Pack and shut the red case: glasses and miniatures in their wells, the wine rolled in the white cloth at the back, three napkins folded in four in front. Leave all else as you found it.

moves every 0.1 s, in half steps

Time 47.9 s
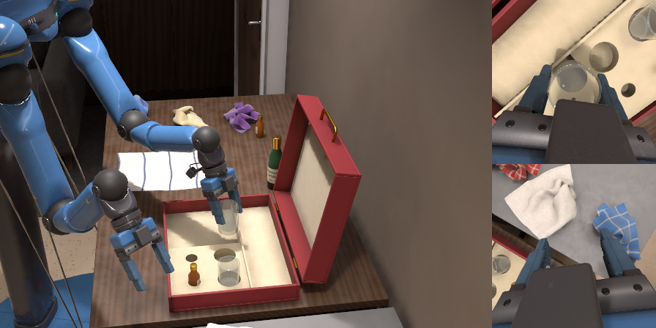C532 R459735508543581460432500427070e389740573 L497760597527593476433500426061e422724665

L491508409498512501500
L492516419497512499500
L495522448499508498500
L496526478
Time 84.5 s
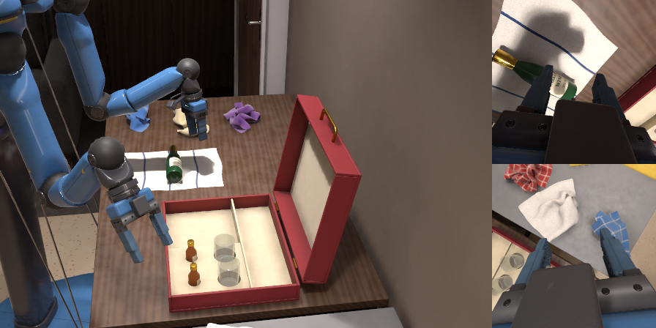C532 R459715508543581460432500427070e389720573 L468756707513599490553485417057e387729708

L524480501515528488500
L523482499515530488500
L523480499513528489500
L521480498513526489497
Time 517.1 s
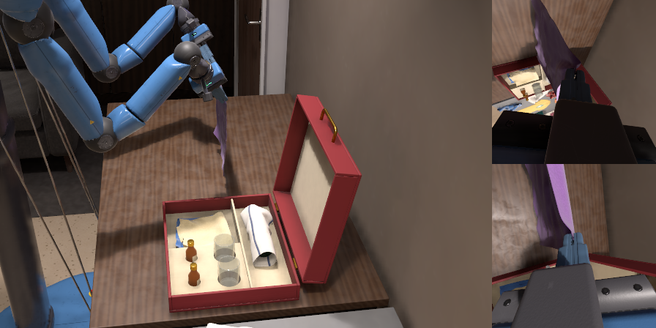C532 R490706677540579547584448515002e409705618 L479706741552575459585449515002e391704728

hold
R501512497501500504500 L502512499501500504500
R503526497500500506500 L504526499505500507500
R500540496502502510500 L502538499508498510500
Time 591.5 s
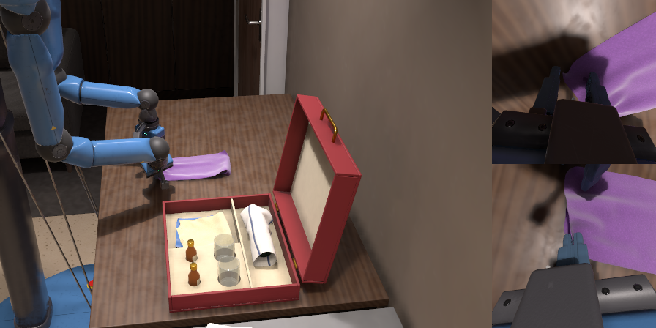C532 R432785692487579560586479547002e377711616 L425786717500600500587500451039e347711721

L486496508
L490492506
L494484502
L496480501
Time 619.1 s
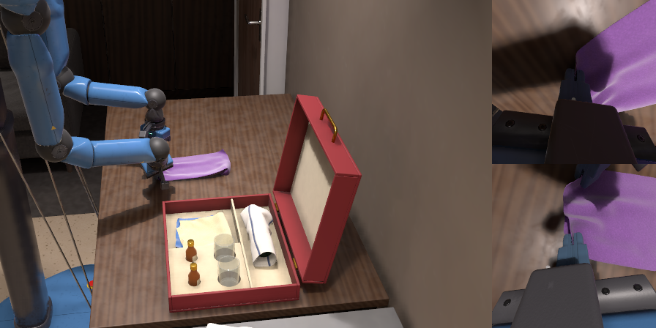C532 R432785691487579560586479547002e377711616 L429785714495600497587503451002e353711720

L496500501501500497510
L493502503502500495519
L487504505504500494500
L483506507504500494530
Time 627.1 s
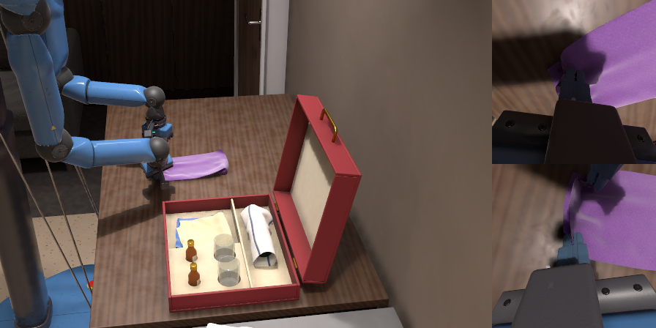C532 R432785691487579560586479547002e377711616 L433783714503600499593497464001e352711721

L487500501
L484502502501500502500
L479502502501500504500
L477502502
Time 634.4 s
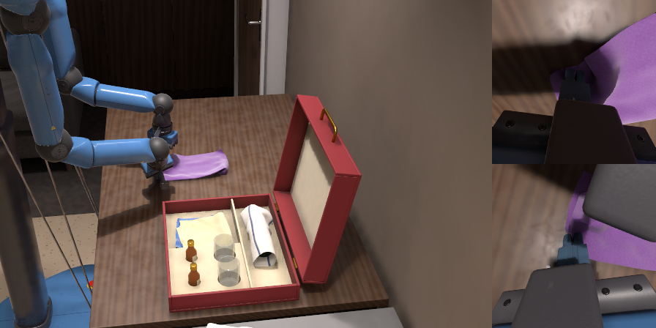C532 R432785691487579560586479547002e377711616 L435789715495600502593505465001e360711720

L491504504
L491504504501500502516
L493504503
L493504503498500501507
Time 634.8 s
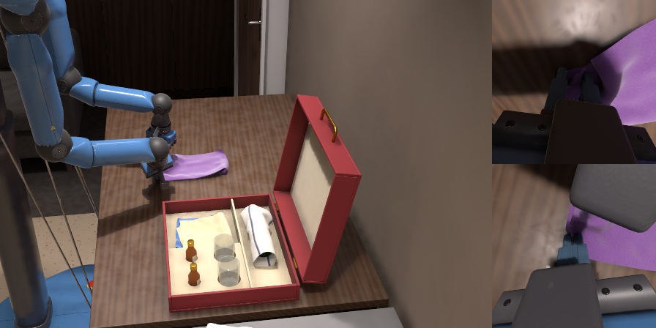C532 R432785691487579560586479547002e377711616 L433789716494600503593507465021e359712720

L491504504499500503500
L491504504501500502507
L490504502501500502500
L490504502499500503507
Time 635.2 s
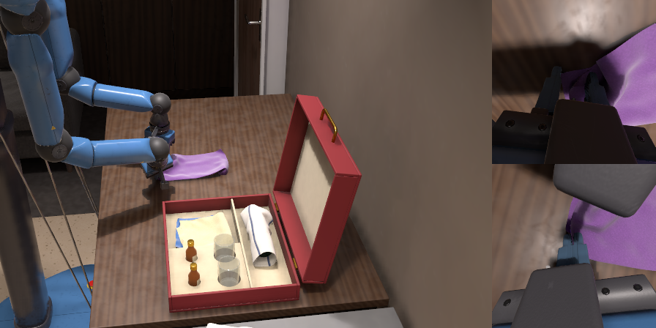C532 R432785691487579560586479547002e377711616 L432789717493600503593507465036e358712720

L489504504
L491504504501500502506
L490504502
L491504504499500503507
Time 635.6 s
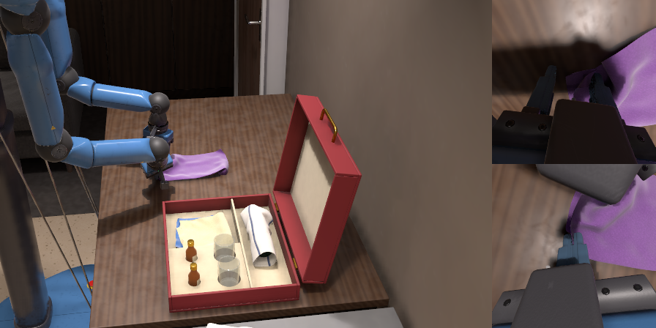C532 R432785691487579560586479547002e377711616 L430788717493600504593508465049e357712720

L489504504500500504500
L491504504501500502500
L494506500499500496500
L496506501497500493500
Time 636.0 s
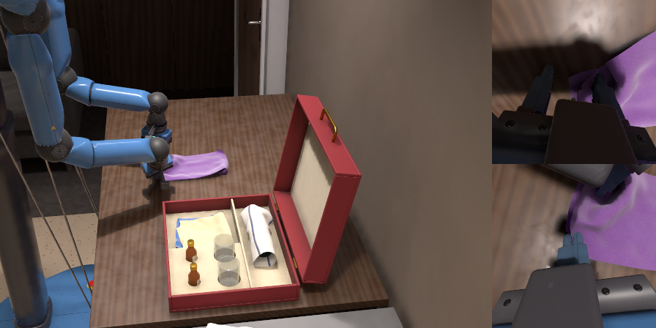C532 R432785691487579560586479547002e377711616 L429788718493600503593508465056e355712720

L496508501494500490500
L497508499494500490500
L496506500496500491500
L496506501497500493500
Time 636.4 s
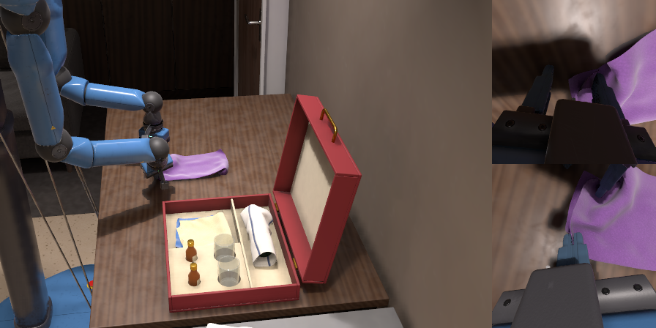C532 R432785691487579560586479547002e377711616 L429789718500600500594500465056e350711720

hold
hold
hold
L498492501
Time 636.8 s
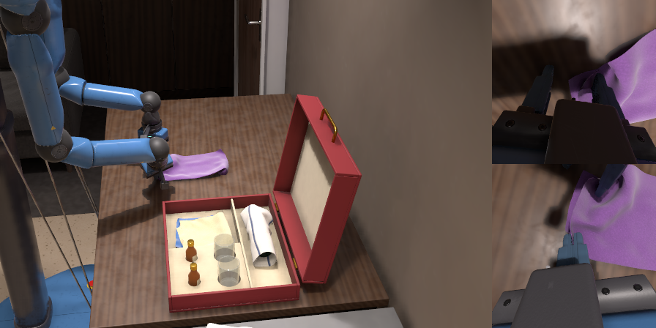C532 R432785691487579560586479547002e377711616 L428789718503600499593497465056e349711720

L500482500499500498489
L506486498
L509494495500500500478
L510498494499500498500
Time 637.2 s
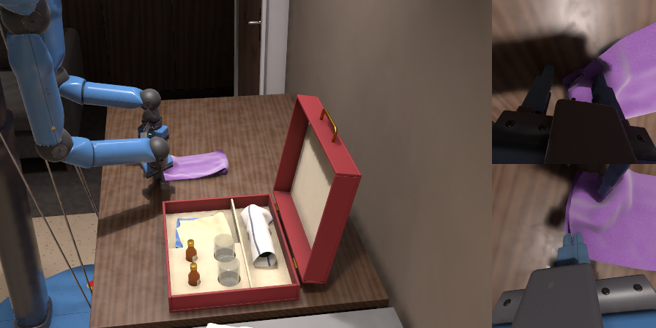C532 R432785691487579560586479547002e377712616 L429787718504600499593496465056e349711720

L511500496499500496467
L511500496499500496500
L511498496499500496500
hold
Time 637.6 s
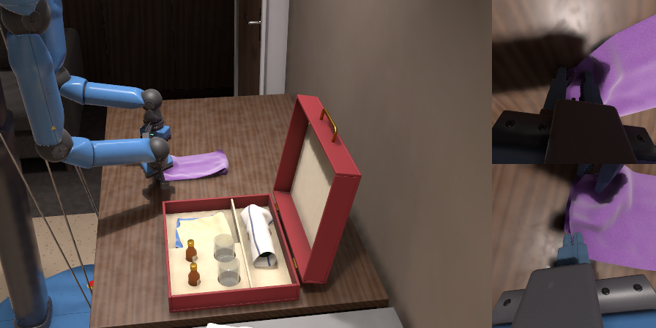C532 R432785691487579560586479547002e377711616 L432786716506600498593494465023e350711720

L502500499
L502506499
L500510500
L501508502
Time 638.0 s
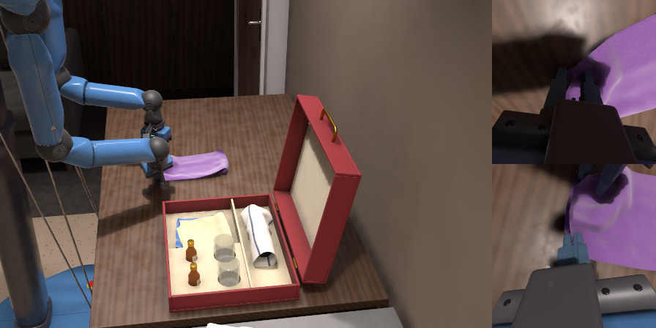C532 R432785691487579560586479547002e377711616 L432787716506600498593493465023e350711720

L501508502
L500508500
L500506500
hold
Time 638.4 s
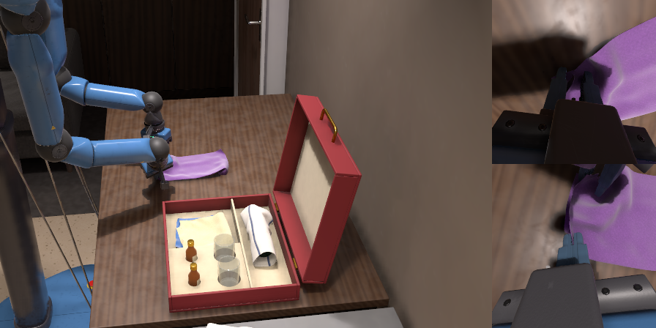C532 R432785691487579560586479547002e377711616 L432789716506600498593493465023e351711720

hold
hold
L502504499500500500504
L504504499500500500508
L504504499
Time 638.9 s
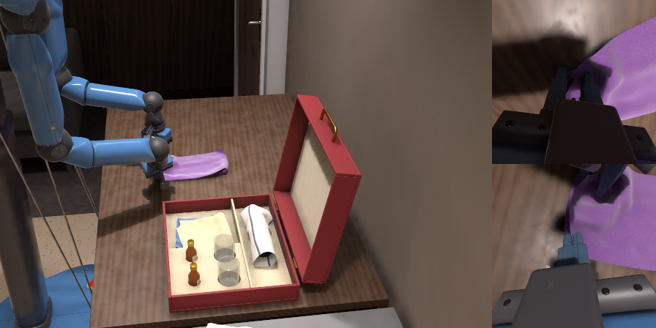C532 R432785691487579560586479547002e377711616 L433789716506600498593494465023e352711720

L504504499501500502512
L501504497
L503504497501500502504
L504504499
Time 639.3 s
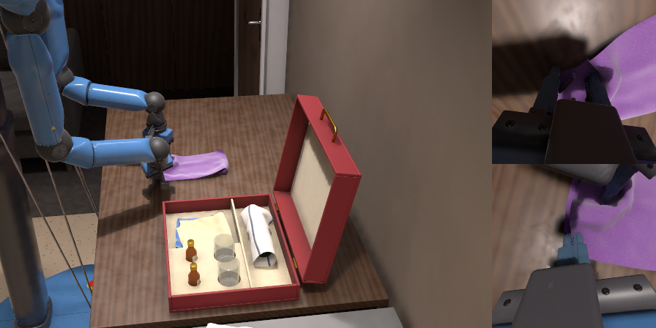C532 R432785691487579560586479547002e377711616 L433789716505600499593495465039e353711720

L504504499500500500504
L506504498500500500500
L506504498500500500503
hold
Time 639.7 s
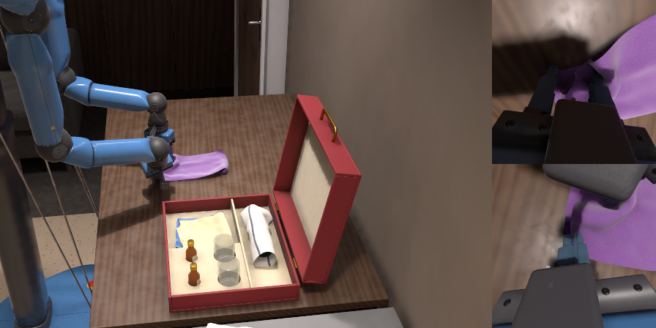C532 R432785691487579560586479547002e377711616 L434789716504600499593496465046e355712720

L502504499
L501504497
hold
hold
hold
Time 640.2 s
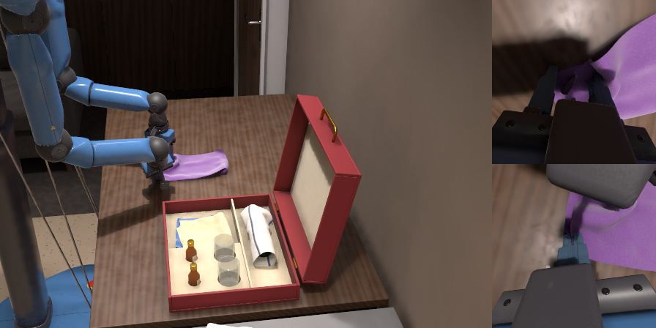C532 R432785691487579560586479547002e377711616 L435789715503600499593496465046e355712720

L502504499502500506500
L500504500504500511500
L500500500504500511500
L498500501504500511510
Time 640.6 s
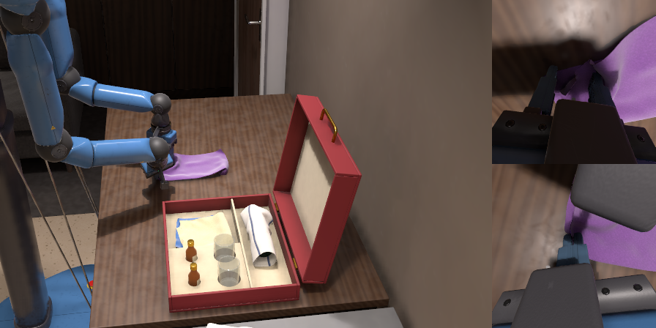C532 R432785691487579560586479547002e377712616 L435789715497600502593503465046e359712720

L494500502504500509500
L491500504501500508518
L488502502
L490502502501500502518
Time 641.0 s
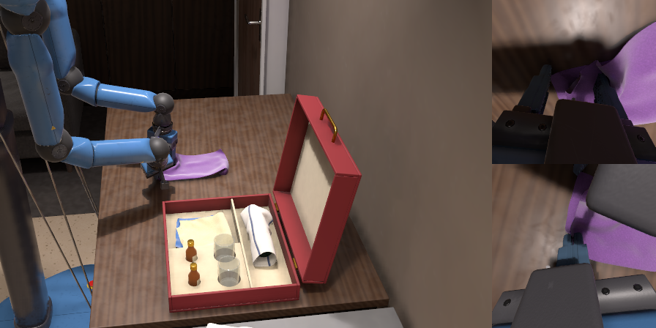C532 R432785691487579560586479547002e377711616 L434788716493600503593508465064e360711720

L491504504
L491504504
L491504504499500498500
L493506503498500494500
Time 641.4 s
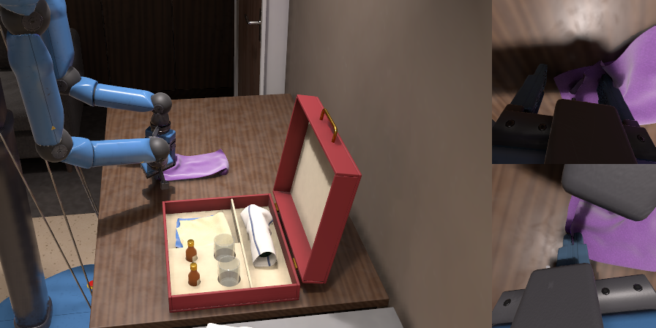C532 R433785691487579560586479547002e377712616 L432788716494600503593507464072e358712720

L494508500496500491500
L496508500496500489500
L496506501497500493500
hold
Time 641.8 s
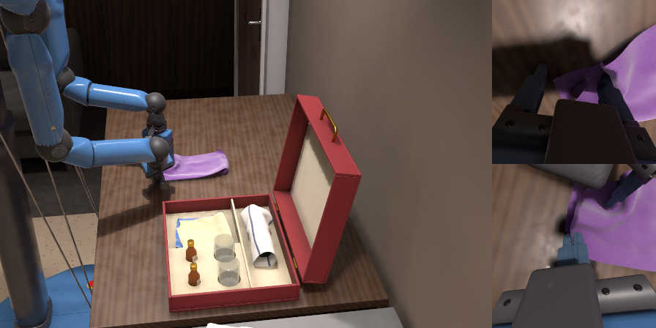C532 R432785691487579560586479547002e377711616 L432789716501600500593499464073e353711720

hold
hold
hold
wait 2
L497504499498500501496
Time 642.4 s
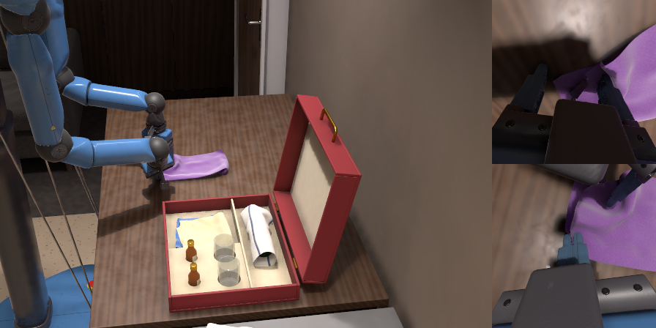C532 R432785691487579560586479547002e377711616 L432789717502600500593498464072e353711720

L499506498498500501491
L500506500501500502500
hold
hold
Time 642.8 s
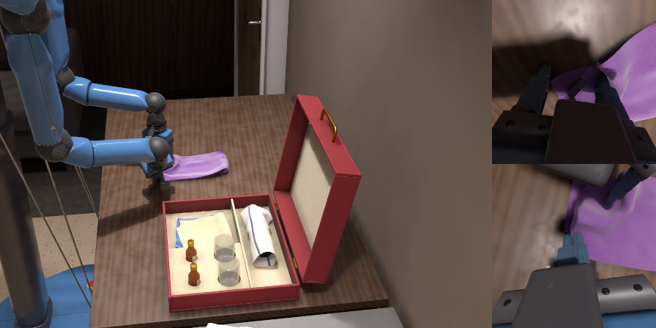C532 R432785691487579560586479547002e377711616 L432789717502600500593498464064e354711720

L497506499499500503493
hold
L496506500501500502500
hold
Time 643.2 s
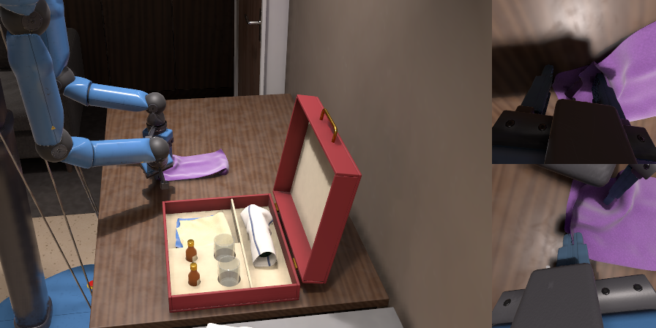C532 R432785691487579560586479547002e377711616 L432789716502600500593498464057e354712720

hold
L497506499499500503495
hold
hold
hold
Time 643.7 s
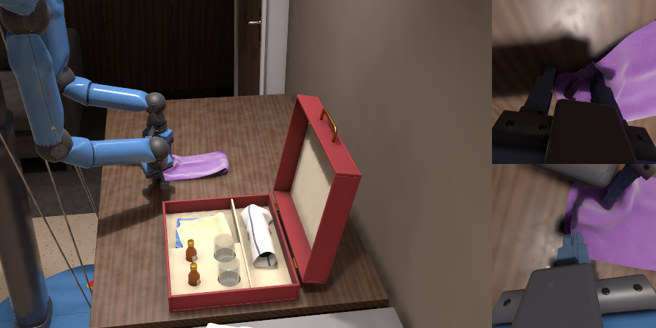C532 R432785691487579560586479547002e377711616 L433789716502600500593498464052e354712720

L497506499501500502494
hold
hold
hold
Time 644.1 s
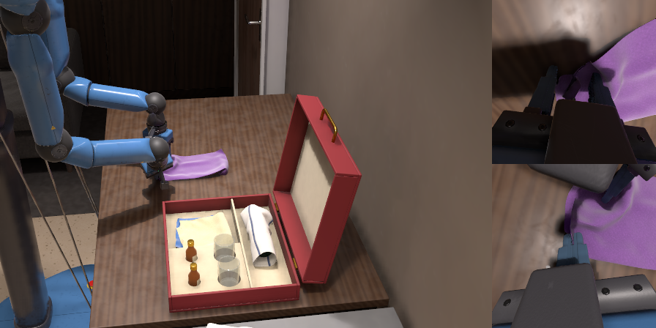C532 R432785691487579560586479547002e377711616 L433789716503600500593498464046e354712720

L497506499499500503495
hold
hold
L498506501
L498506501501500502495
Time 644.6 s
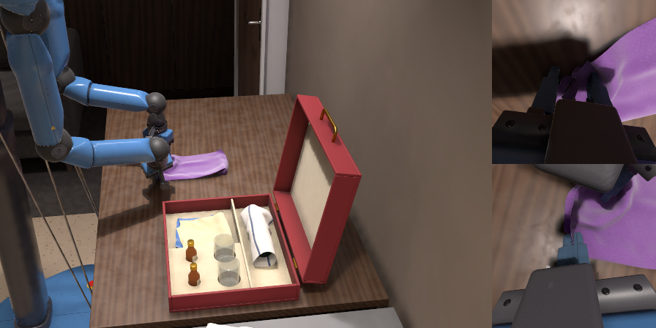C532 R432785691487579560586479547002e377711616 L433789716503600500593497464037e354712720

hold
hold
hold
L497506499499500503494
hold
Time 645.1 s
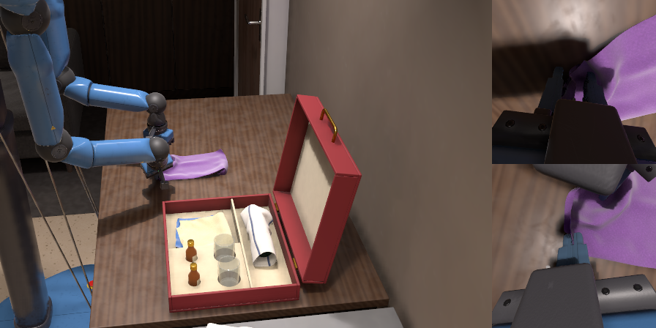C532 R432785691487579560586479547002e377711616 L433789716503600500593497464031e354712720

hold
hold
L497506499501500502495
hold
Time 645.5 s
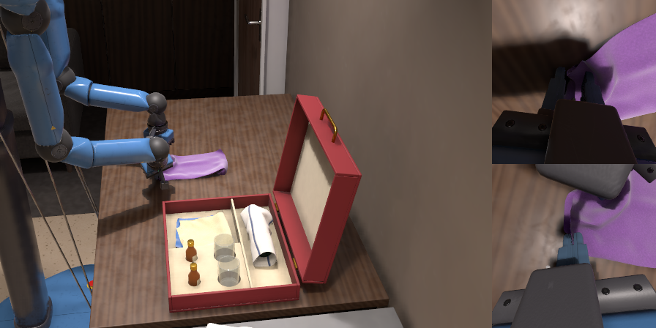C532 R432785691487579560586479547002e377711616 L433789716502600500593498465026e354712720

hold
hold
L497506499499500503494
hold
hold
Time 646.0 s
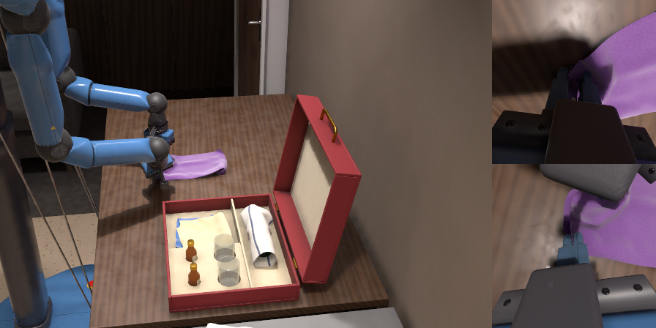C532 R432785691487579560586479547002e377711616 L434789716502600500594498465020e355712720

hold
L498506501501500502495
hold
hold
hold
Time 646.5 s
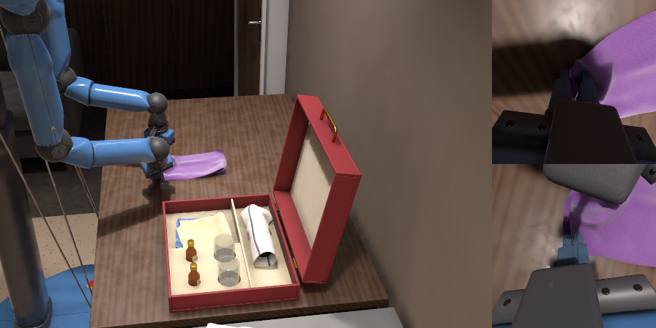C532 R432785691487579560586479547002e377711616 L434789716502600500594498465015e355712720

L497506499498502501494
hold
L498506501501500502500
hold
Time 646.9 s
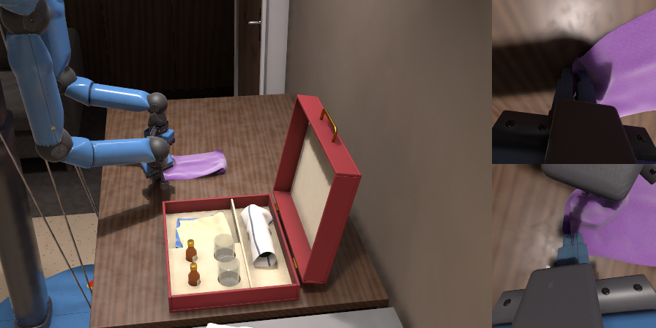C532 R432785691487579560586479547002e377711616 L434789716502600500593498464010e355712720

L497506499501500502497
hold
L498506501500500500503
hold
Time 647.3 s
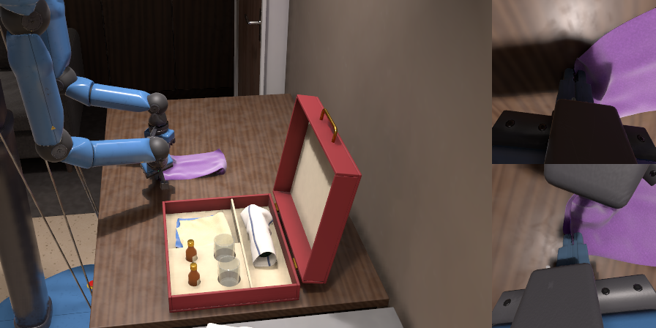C532 R432785691487579560586479547002e377711616 L434789716502600500593498464005e355712720

L498506501498500501495
hold
hold
L500506500501500502500
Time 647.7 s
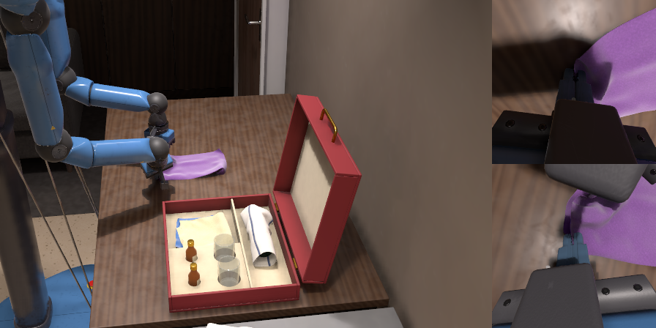C532 R432785691487579560586479547002e377711616 L434789716502600499593498464003e355712720

hold
hold
hold
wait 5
R500486500 L497490499496498501500
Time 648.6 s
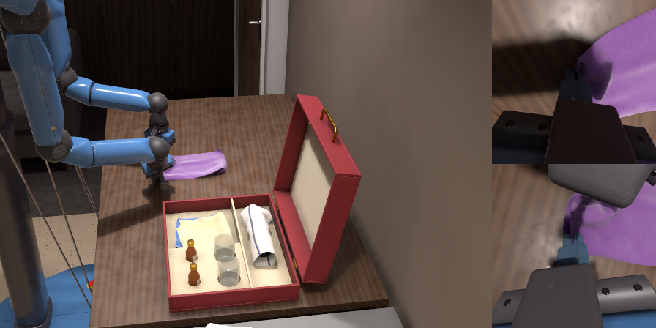C532 R432785691487579560586479547002e377711616 L434789716501600500593499464003e356712720

R500468500498502501500 L496472500493496503500
R500452500496504500500 L497450499491492504500
R503440501494506500500 L497438499489490504500
R510436503494508500500 L504434500487490501500
